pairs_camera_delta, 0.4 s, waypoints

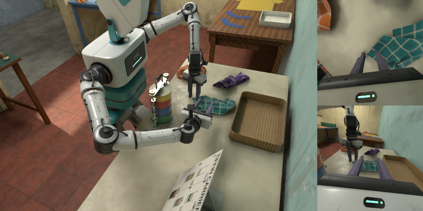R 224 -13 1045, 46 -47 75, 89 26 -38, 51. L 209 -50 1305, 8 75 65, 75 38 -53, 39. Base. Camera 855, -6 -75 -66

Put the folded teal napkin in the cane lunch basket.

R: position x=+0 y=+0 z=+0 | L: position x=+3 y=+2 z=+0 rotation rx=-0.1 ry=-0.1 rz=+0.0 grip=-9 | base forward=+0 left=+0 turn_left=+0.0
